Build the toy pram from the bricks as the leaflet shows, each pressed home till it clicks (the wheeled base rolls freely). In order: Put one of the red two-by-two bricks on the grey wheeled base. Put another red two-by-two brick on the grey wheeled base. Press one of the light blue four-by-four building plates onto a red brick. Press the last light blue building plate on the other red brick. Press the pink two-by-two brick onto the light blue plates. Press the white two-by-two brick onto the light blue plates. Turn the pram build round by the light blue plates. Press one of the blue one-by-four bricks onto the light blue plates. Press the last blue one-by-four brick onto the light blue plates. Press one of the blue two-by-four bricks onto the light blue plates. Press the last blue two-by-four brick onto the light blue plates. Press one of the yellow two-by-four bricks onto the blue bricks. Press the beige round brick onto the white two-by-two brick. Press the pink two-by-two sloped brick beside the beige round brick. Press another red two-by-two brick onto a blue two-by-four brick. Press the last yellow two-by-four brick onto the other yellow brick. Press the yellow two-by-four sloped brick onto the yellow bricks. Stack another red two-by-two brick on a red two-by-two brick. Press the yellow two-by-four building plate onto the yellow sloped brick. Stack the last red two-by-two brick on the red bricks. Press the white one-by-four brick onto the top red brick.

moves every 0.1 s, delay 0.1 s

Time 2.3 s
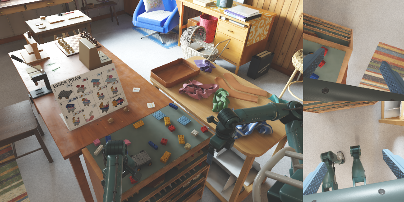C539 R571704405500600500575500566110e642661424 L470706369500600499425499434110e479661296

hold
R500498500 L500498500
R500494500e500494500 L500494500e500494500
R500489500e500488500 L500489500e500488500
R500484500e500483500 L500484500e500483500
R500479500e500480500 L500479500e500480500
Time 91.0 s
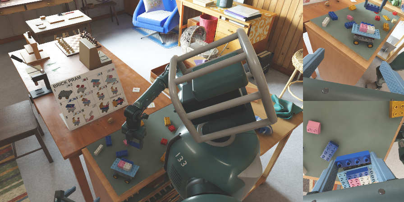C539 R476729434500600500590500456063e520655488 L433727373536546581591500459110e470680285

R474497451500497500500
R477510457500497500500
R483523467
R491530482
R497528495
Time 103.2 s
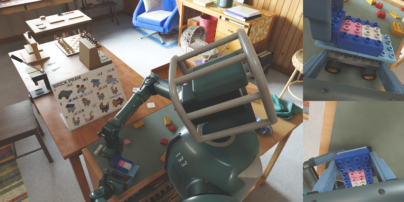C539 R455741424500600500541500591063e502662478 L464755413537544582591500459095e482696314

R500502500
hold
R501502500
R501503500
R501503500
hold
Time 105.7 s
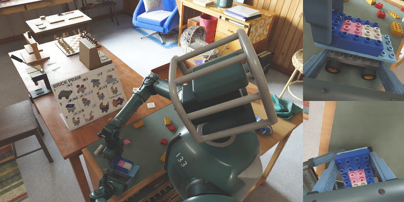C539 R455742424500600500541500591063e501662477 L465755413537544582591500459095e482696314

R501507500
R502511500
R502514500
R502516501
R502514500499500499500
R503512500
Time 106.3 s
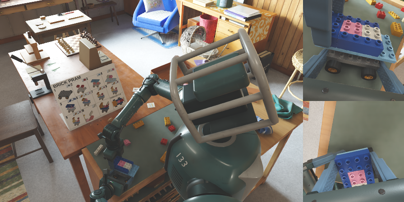C539 R456743424500600500541500591063e501662477 L465755413537544582591499459095e483696314

R502506501
R500501501
R500500501
hold
R501500500
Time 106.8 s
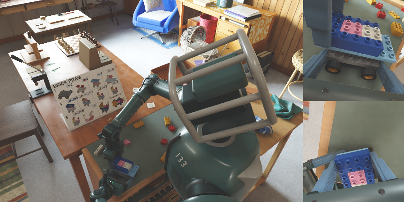C539 R455743424500600500541500591063e501662477 L465755413537544582591500459095e482697314

hold
hold
R501500500500500499512
hold
hold
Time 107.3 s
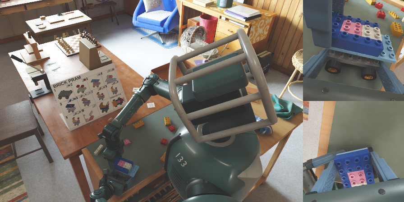C539 R456743424500600500541500591074e501662477 L465755413537544582591500459095e482696314

hold
hold
R499491501
R499476501
R497468507500508500500
R494470515500521500500
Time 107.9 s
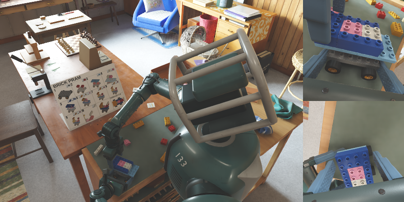C539 R455737424501600500542500591075e502659479 L465755413537544582591500459095e482696314

R491481523500531500500
R490495527499535500500
R490506527499537500500
R490511526500538500500
R491511524500538500500
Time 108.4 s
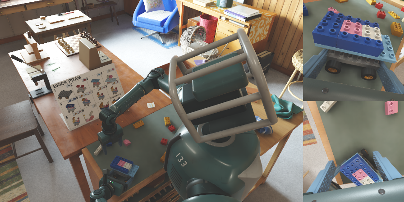C539 R450732438500600499590500544075e508657483 L465755413537544582591500459095e482696314

R491511523500538500500
R491511523500539500500
R491511522500538500500
R492511522500537500500e501501500
R492511523500538500500e498500499
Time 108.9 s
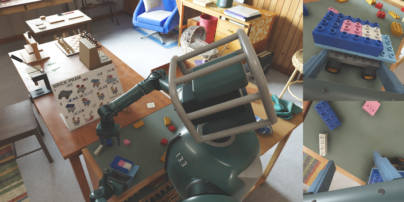C539 R446738449500600499598500480075e509659483 L465755413537544582591500459095e482696314

R491511523500538500500
R490511523500538500500
R490512524500538500500
R490513526500538500500
R491515526500535500500
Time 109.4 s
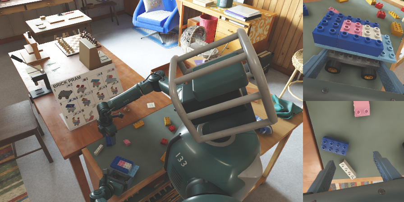C539 R441744462500600499560499420075e508662481 L465755413537544582591500459095e483696314

R491519524500530500500
R494517516501520500500
R497511507501508500500
R499506501
hold
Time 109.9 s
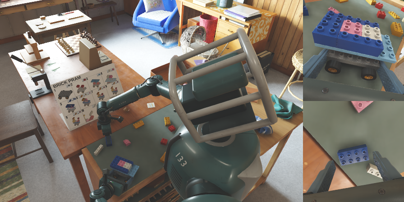C539 R438751471500600500526500403075e505665479 L465755413537544582591500459095e483696314

R500501500500500500500
hold
hold
R500504501
R500511501
R500514500
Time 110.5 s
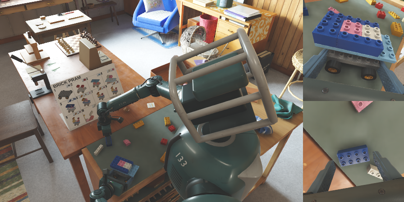C539 R438753471500600500526500403075e505666478 L465755413537544582591500459095e483696314

R500513500
R500509500
hold
R500501500
hold
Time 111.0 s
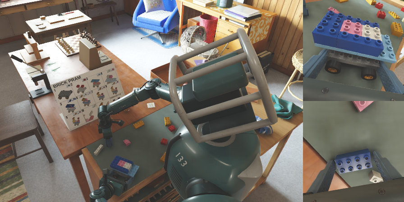C539 R438757471500600500526500403075e504668477 L465755413537544582591500459095e483696314

R500501501500500500479
hold
hold
hold
hold
R500491499
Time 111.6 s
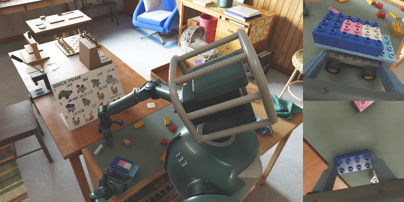C539 R438758471500600500526500403063e504668477 L465755413537544582591500459095e483696314

R501477498
R505467493500492500500
R511464484500478500500
R516469476500468500500
R520478472500464499500
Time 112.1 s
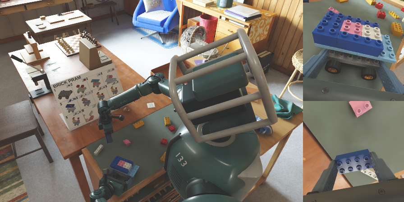C539 R441743466499600500546501411063e510660483 L465755413537544582591500459095e483696314

R522486471500464499500
R522490470500463499500
R521492471500463500500
R519492472500464500500
R519492472500464499500
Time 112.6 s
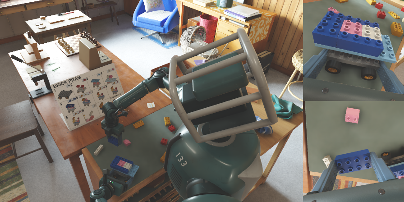C539 R453736450499600501592501461063e515657486 L465755413537544582591500459095e483696314

R519492473500464499500e499494501
R519492473500464499500
R519492473499464500500
R520493472499464500500
R520492472500464500500
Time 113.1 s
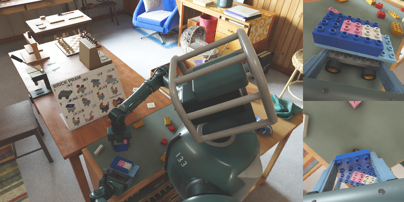C539 R464731435499600500596501529063e515656486 L465755413537544582591500459095e482696314

R521491470501463499500
R522492468500463499500
R522501468500464500500
R521513470500466500500
R516523478500475500500
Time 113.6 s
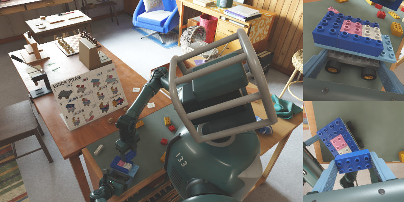C539 R477730417500600500550500587063e509659483 L465755413537544582591500459095e483696314

R508529489500489499500
R502525497e495508495
R500516499
R499508500
hold
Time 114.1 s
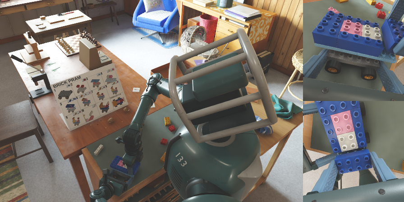C539 R479741414500600500541500591063e506664480 L465755413537544582591500459095e482696314

hold
hold
R498501501
R496503501
R496503501
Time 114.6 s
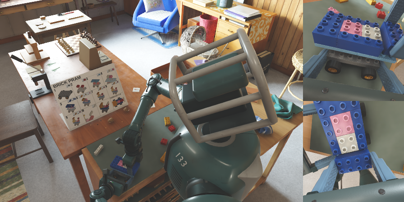C539 R478741414500600500541500591063e506664480 L465755413537544582591500459095e482696314

R497501501
R498502501
R499503500
hold
hold
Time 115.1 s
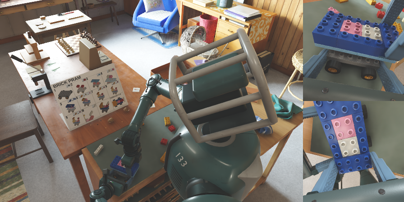C539 R477742414500600500541500591063e506664479 L465755413537544582591500459095e483696314

hold
R501506501
R501511501
R502514501
R502515501
R502513501
